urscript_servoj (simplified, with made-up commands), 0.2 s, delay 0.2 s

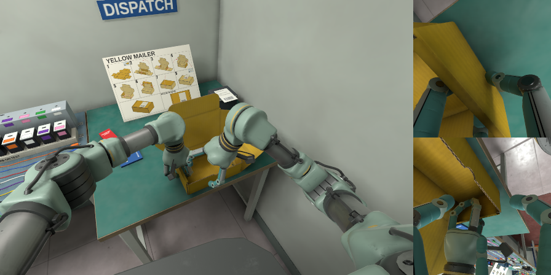R joints 39 32 -33 122 104 -129 -24, 471 -142 925, 26 33 -91, -62 78 10, 83, tips 0 -50 146, 43 25 147, -43 24 147. L joints 73 -3 -90 58 104 -96 10, 547 -69 822, 0 -4 -100, -16 99 -4, 5, tips 0 13 144, 5 -7 141, -6 -7 142. Torso joints 391. Base. Head -18 44. Camera 105 -27 1430, 68 -22 -70, -31 -95 0
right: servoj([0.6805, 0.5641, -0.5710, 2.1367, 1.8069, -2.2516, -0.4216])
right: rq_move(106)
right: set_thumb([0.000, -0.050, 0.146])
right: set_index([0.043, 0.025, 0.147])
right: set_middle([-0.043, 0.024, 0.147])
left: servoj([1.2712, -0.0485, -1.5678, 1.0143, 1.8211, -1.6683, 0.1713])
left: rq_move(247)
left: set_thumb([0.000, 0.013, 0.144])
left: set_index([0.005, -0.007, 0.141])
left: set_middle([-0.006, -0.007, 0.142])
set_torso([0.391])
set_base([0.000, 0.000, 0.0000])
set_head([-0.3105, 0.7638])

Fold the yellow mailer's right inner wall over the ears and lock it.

right: servoj([0.8210, 0.7293, -0.5699, 1.9385, 1.9757, -2.3046, -0.3772])
right: rq_move(105)
left: servoj([1.2705, -0.0457, -1.5672, 1.0174, 1.8197, -1.6658, 0.1706])
left: rq_move(255)
left: set_thumb([0.000, -0.002, 0.136])
left: set_index([-0.005, 0.003, 0.133])
left: set_middle([0.005, 0.003, 0.133])
set_base([0.000, 0.000, 0.0002])
